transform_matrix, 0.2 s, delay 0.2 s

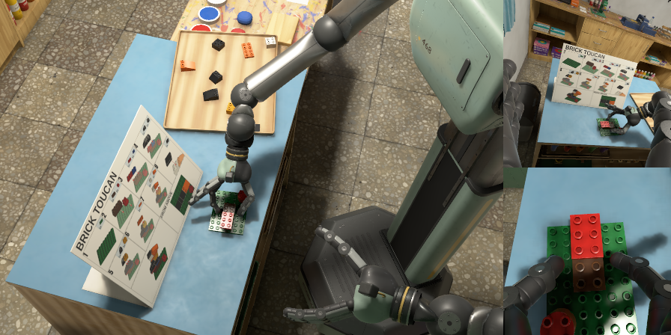R 541 -105 815, 33 58 -74, 89 -45 4, 45, tips 0 -32 145, 23 103 129, 0 31 147, -23 102 129. L 510 288 1266, 70 -67 -25, -61 -74 26, 126, tips 0 76 145, 23 -74 147, 0 -74 147, -23 -74 147. Base. Camera 733 586 2166, -18 -50 -85, -95 32 2
right matrix: 0.310 0.891 0.332 0.541 0.674 -0.452 0.584 -0.105 0.670 0.043 -0.741 0.815; gripper: 0.045; thumb: 0.000 -0.032 0.145; index: 0.023 0.103 0.129; middle: 0.000 0.031 0.147; ring: -0.023 0.102 0.129
left matrix: 0.357 -0.615 0.703 0.510 0.033 -0.744 -0.667 0.288 0.934 0.262 -0.245 1.266; gripper: 0.126; thumb: 0.000 0.076 0.145; index: 0.023 -0.074 0.147; middle: 0.000 -0.074 0.147; ring: -0.023 -0.074 0.147
base: 0.000 0.000 0.000

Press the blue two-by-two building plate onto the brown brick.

right matrix: 0.310 0.891 0.332 0.532 0.675 -0.452 0.583 -0.116 0.670 0.043 -0.741 0.839; thumb: 0.000 -0.033 0.145; index: 0.023 0.103 0.130; ring: -0.023 0.102 0.130
left matrix: 0.356 -0.615 0.704 0.510 0.033 -0.744 -0.667 0.288 0.934 0.260 -0.245 1.266
